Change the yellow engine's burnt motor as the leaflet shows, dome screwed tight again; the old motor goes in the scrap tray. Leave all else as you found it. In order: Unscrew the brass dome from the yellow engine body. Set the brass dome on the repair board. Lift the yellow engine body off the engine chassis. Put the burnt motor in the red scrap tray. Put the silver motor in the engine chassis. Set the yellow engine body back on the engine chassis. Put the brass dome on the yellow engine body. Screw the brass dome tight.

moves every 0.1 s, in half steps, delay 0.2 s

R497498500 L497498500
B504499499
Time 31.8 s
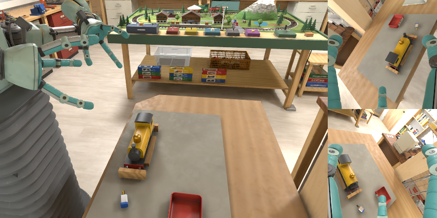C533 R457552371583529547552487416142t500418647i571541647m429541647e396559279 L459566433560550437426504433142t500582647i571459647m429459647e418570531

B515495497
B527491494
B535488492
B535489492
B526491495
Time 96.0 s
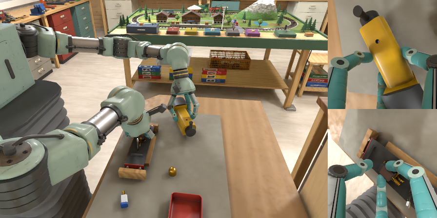C533 R482624405508583555488556418025t500472647i516506647m485506646e443569311 L524628432515589457403505477051t500544647i521485645m473484645e455580495

R545452397482562512500
R558480372482578512500
R565494359483584510500
R566498358485588507500
R566502358487590501500
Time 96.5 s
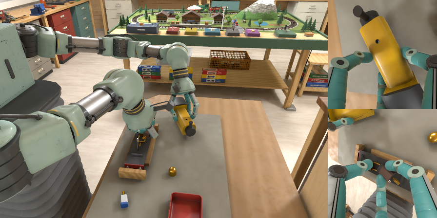C533 R490613389520589542456546423025t500472647i516506647m485506646e441557306 L524628432515589457403505477051t500544647i521485645m473484645e455580495

R566500358491590496500 Li497516496m500511499
R566502358493590493500
R567502356497588488500
R565506359500588483500
R561520367504584478500
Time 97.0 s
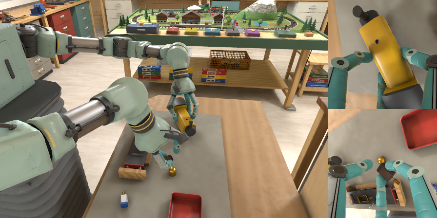C533 R505614360538591517419542460025t500472647i516506647m485506646e436553298 L524628432515589457403505477051t500544647i521485645m473484645e455580495

R554536384505578476500
R537550418505562479500
R519556452504542484500
R507542480503524490500
hold
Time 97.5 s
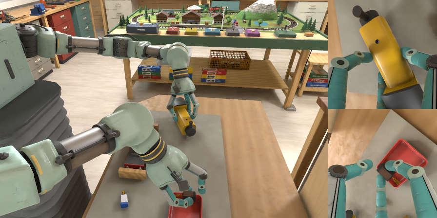C533 R517620337553585495416553506025t500472647i516506647m485506646e433558293 L524628432515589457403505477051t500544647i521485645m473484646e455580495

hold
hold
hold
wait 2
R496514499
R494532501
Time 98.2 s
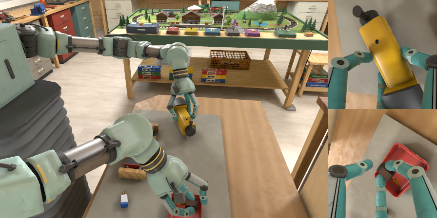C533 R517624335555583492418556512025t500472647i516506647m485506646e433562293 L524628432515589457403505477051t500544647i521485645m473484646e455580495

R494550501
R494556501
R496548502
R494538501
R497520500
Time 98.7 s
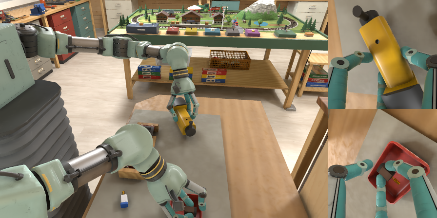C533 R517632335555583492418556512025t500472647i516506647m485506646e433566294 L524628432515589457403505477051t500544647i521485645m473484646e455580495

hold
hold
R497498500
hold
hold
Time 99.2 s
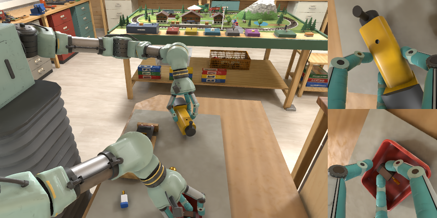C533 R517636335555583492418556512025t500472647i516506647m485506646e433570294 L524628432515589457403505477051t500544647i521485645m473484646e455580495

hold
Ri492499497m509498497
Ri497500499m503499499
Rt500499500i501500500m499501500 Lt500478494i498516496m501512497
Rt500497500i502501500m498501500
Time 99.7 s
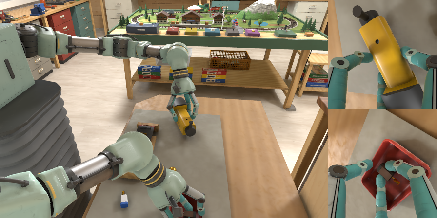C533 R517636335555583492418556512025t500472647i516506647m485505646e433570294 L524628432515589457403505477051t500544647i521485645m473484646e455580495

Rt500496500i503502500m497502500
Rt500499500
Rt500503500i503503500m497503500
Rt500505500i505505500m495505500
R497494498i504505500m496505500
R497474498500502500500
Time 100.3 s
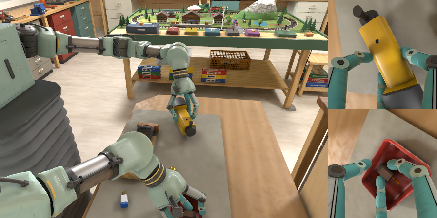C533 R517636335555583492418556512032t500470647i520508647m481508647e433570294 L524628432515589457403505477051t500544646i521485645m473484645e455580495

R494450501500506503500i501502500m499502500
R473428513504522505500
R449424527506540509500m500501500
R417442544508562513500
R395466553507576515500i499500500
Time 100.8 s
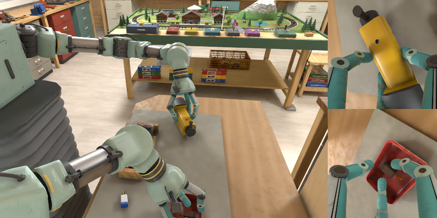C533 R516630335554584490418555515037t500474647i524513647m477513647e433566294 L524628432515589457403505477051t500544646i521485645m473484645e455580495

R380484561505586514500e541452566
R376494563500590510500e544450579
R373496564495592506500e549450597
R373498564492592501500e547460606
R375498560487590498500
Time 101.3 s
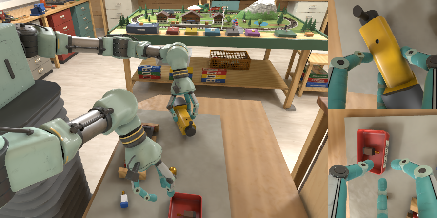C533 R497623345538588472431547555036t500474647i523513647m477513647e439556302 L524628432515589457403505477051t500544646i521485645m473484645e455580495

R384502555485582494500
R411512542485566494500e530506585
R440524528489548495500e520510564
R468524514492530497500
hold
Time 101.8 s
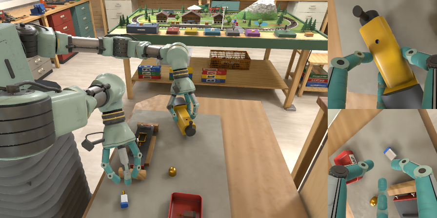C533 R473624356516585449473553580036t500474647i523513647m477513647e446551321 L524628432515589457403505477051t500544646i521485645m473484645e455579495

hold
hold
hold
R504510481t500498500i502501500m499501500
R512522462500498500500
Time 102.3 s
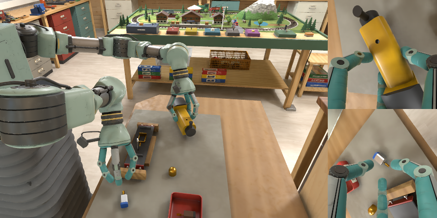C533 R469627357510583445484556581036t500474647i523513647m477513647e448552326 L524628432515589457403505477051t500544646i521485645m473484645e455579495

R515534444
R515540442
R508538451
R506532465
R502518480
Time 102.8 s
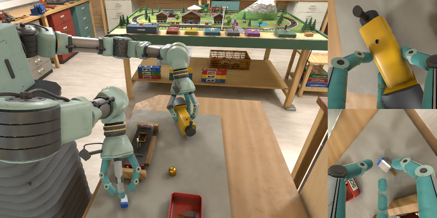C533 R472633350510583445484556581040t500472647i524514647m476514647e447555321 L524628432515589457403505477051t500544646i521485645m473484645e455579495

hold
R498502496
hold
hold
hold
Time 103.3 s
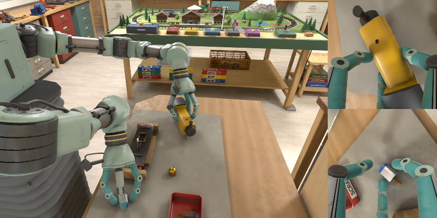C533 R473636346511583445483556581040t500472647i524514647m476514647e446557318 L524628432515589457403505477051t500544646i521485645m473484645e455579495

Ri493496501m507496501
Ri490494499m509494499
Ri489494498m510494498
Ri488493496m511493497
Ri488494495m511494496
Ri487495494m512495496
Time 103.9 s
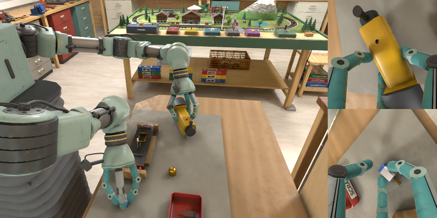C533 R473636346511583445483556581028t500472647i516509647m483509646e446558318 L524628432515589457403505477051t500544646i521485645m473484645e455579495

Ri487497495m512498496
Ri488498495
hold
hold
R497472498501492498500
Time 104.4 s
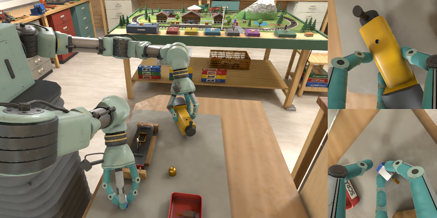C533 R473636346511583445483556581025t500472647i515505646m484506647e446558318 L524628432515589457403505477051t500544646i521485645m473484645e455579495

R497444498501482498500
R496408499501468498500
R495384504500456500500
R496382519500436500500
R500394537500418500500
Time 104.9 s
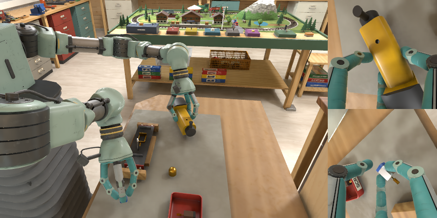C533 R473628346517583447475556579025t500472647i515505646m484506647e445552316 L524628432515589457403505477051t500544646i521485645m473484645e455579495

R502430556499404502500
R505460568500398500500
R507484576500396500500
R508492577500396500500
R510496579500396500500
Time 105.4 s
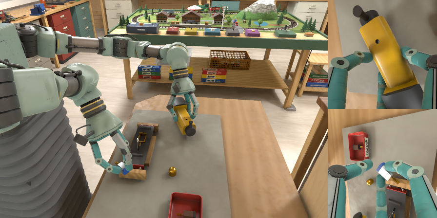C533 R474612356543583465435556552025t500472647i515505646m484506647e440536312 L523628432515589457403505477051t500544646i521485645m473484645e455579495

R510496579500396500500
R510498579501394498500
R510496579501394498500e485524459
R510498579503394500500e486522465
R513496578503396500500
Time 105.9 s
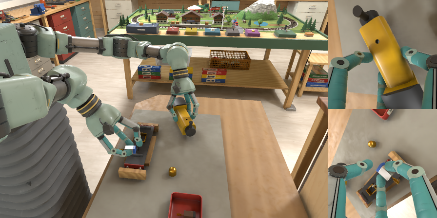C533 R477612373555583502417555496025t500472647i515505646m484506647e438538307 L524628432515589457403505477051t500544646i521485645m473484645e455579495

R514498579503396500500
R515496578503396500500
R515496575503402500500
R516494571503410500500e518502530
R515502565503416500500e525516540
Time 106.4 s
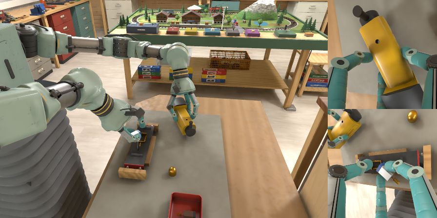C533 R479612390540584538440555442025t500472647i515505646m484506647e437541303 L524628432515589457403505477051t500544646i521485645m473484645e455580495

R516518561503418500500e530536547
R511536550503424500500
R505548534503442500500
R500546517504462498500
R496532505
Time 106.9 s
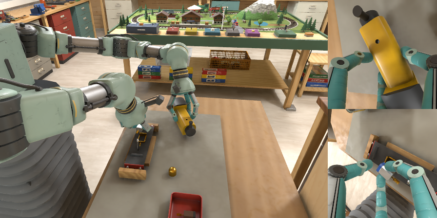C533 R482615403513584553479555419025t500472647i515505646m484506647e441545310 L524628432515589457403505477051t500544646i521485645m473484645e455579495

hold
R496504499
hold
hold
R498508499
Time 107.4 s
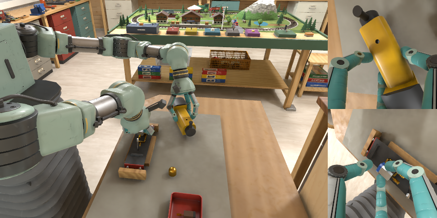C533 R481621404507583556490556418025t500472647i515505646m484506647e443552312 L524628432515589457403505477051t500544646i521485645m473484645e455579495

R498518496
R497524498
R497522498
R497518500498500499500
R499516502
R497514500
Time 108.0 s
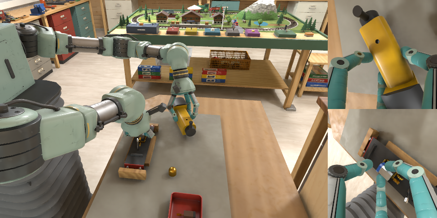C533 R482624404507583556490556418025t500472647i515505646m484506647e443555313 L524628432515589457403505477051t500544646i521485645m473484645e455579495

R497514500
hold
hold
hold
R498502499i494499498m506500498
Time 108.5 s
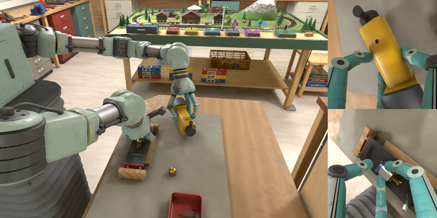C533 R482627404507583555490556418024t500472647i515505646m484506647e444556314 L524628432515589457403505477051t500544646i521485645m473484645e455579495

Ri500501500m500501500
Rt500498500i501501500m499501500
Rt500497500i502502500m498502500
Ri503502500m497503500
Rt500501500i502502500
Rt500503500m498504501
Rt500504500m498504502
R495490496m497505502
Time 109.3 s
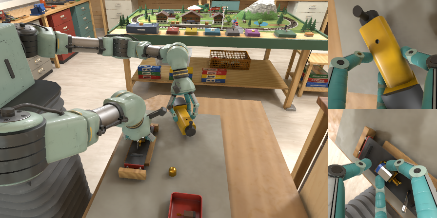C533 R482628404507583555490556418030t500469647i518506646m481505646e444557314 L524628432515589457403505477051t500544646i521485645m473484645e455579495

R496474492
R494458478
R492448460i505504500m496504500
R489448447i505505500m497503499
R490454449i504505501m498503499
